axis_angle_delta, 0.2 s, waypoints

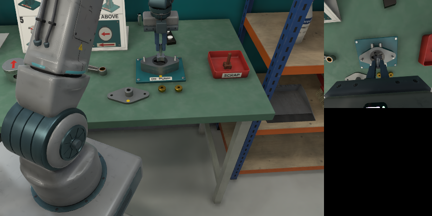R 590 1 106, 0 0 -100, 45 -89 0, 11. Base. Camera -134 -303 625, 64 26 -73, 38 -92 0

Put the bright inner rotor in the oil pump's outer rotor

position: 0.0 0.0 -0.4; gripper: 0.0
base: 0.0 0.0 0.0
